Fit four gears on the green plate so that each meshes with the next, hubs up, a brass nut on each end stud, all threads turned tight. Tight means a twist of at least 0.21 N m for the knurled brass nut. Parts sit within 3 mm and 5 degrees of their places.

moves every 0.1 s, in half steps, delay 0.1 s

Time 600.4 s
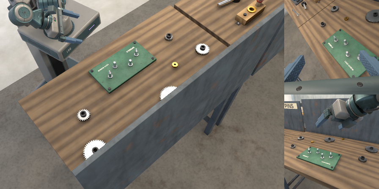C559 R436715456576558528516525405110e388642519

hold
R500500498
R502504492502502500500
R504508482504508501500
R508516471508514502500
R511524459512518502500
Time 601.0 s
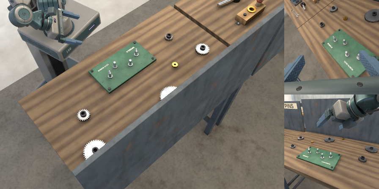C559 R437716453577558527513527404110e389642516

R513534448514522503500
R513546437515526505500
R514556432518532510500e523510437
R514568425519536514500e538512434
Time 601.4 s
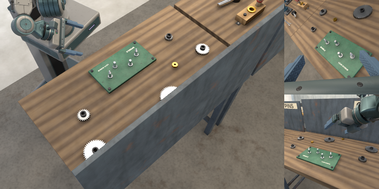C559 R439722444579558521499535406110e390643508

R517580420521540519500e553518432
R513592417520542523500e561522433
R505592419515544526500e568526441
R500594422512544529500e578530451
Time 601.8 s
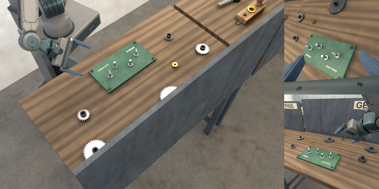C559 R442741426574567507466547418110e403648490

R496590423508544532500e588534461
R491582427503544533500e594538473
R486570430497542534500e595538485
R485554434491540533500e595542497
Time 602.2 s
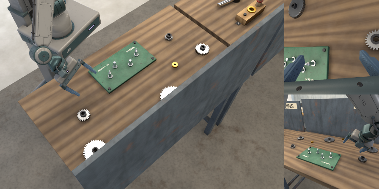C559 R441759411557582490433539436110e422655484

R487538436486536530500e592542509
R488522442482532527500e586540518
R491506447481528525500e577538522
R495494454481524521500e566534526
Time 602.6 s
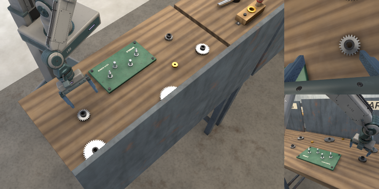C559 R438765398534589470414517452110e440664487

R500488461483520515500e554530526
R500486469483516511500e542526523
R501488478486510507500e531518519
R502492488491506506500
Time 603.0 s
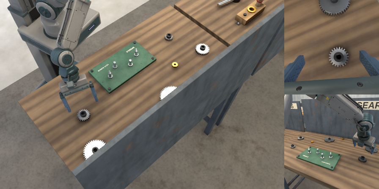C559 R438763391521588457408504462110e448668490

R501496494
hold
hold
hold
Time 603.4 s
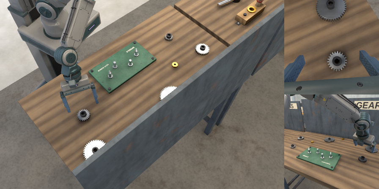C559 R439762389518587453407500464110e451670492

R496510499
R492522498500502500460
R491538496500502500460
R491546496500502500460
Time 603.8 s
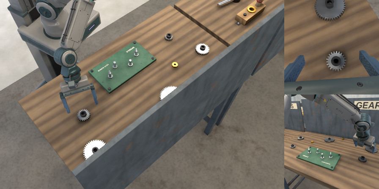C559 R438765389517587453406500465081e451671490

R489542496500502500500
R490530498
R494516501
hold
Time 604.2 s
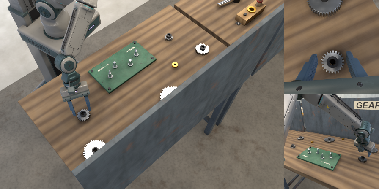C559 R436772388517587453406500466056e451673486

hold
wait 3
R502506500
R502516500e509514494
R500528500
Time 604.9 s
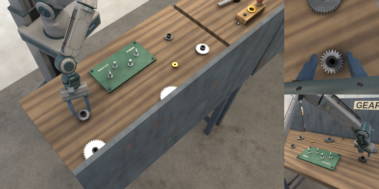C559 R436773388517587453406500466056e451674486

R500534500
R500528500
R500520500
hold
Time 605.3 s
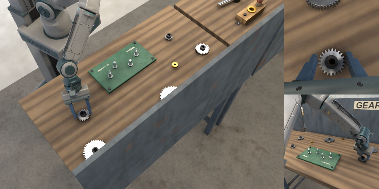C559 R436780388517587453406500466056e454678483

R500502500
hold
R500500500500502500460
R500500500500502500460
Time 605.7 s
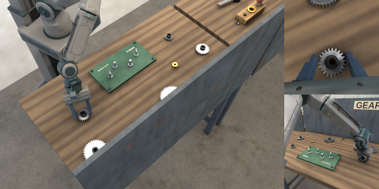C559 R436781389517587453406500466056e454678483

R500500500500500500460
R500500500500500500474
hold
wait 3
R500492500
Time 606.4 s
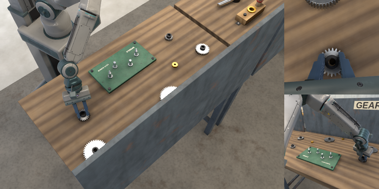C559 R436781389516587453406500467027e454678483

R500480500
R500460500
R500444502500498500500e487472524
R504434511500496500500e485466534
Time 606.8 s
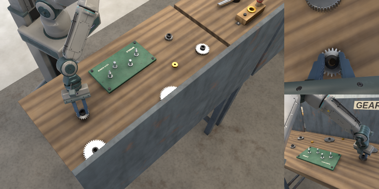C559 R436774389517587453406500466027e452674486

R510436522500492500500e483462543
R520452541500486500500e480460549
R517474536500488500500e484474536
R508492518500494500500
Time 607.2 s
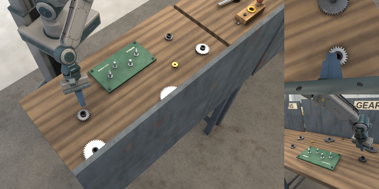C559 R439763395520586454409500459000e448667495

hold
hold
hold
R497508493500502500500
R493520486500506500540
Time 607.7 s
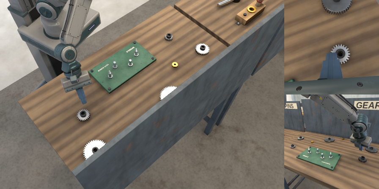C559 R439763395520587454409500459000e448667495

R487534477500508500540
R485540472500510500538
R487536475500510500500
R492526482
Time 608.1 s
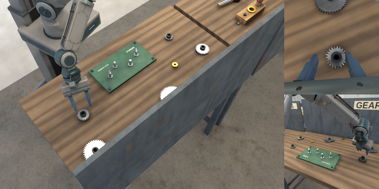C559 R437769391518587453407500464056e450671489

R494512491500504500500
R497504495
hold
hold
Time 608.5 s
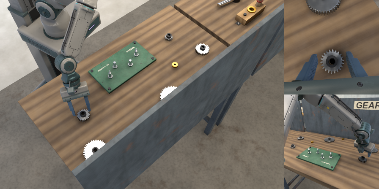C559 R436773388516587453406500467056e451674486

R500508502
R502516502
R502526502
R500532500
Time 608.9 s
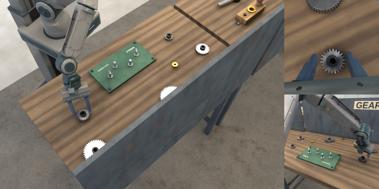C559 R436776389516587453406500467056e452675485

R498530500e511520486
R500520500
hold
R500502500
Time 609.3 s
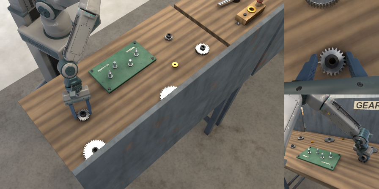C559 R436781389516587453406500467056e454678483

hold
R500500500500500500460
R500500500500500500460
R500500500500500500464
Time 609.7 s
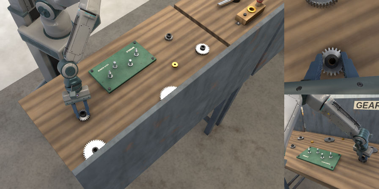C559 R436781389516587453406500467027e454678483

R500500500
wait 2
R500492500
R500480500
R500460500
R500444502
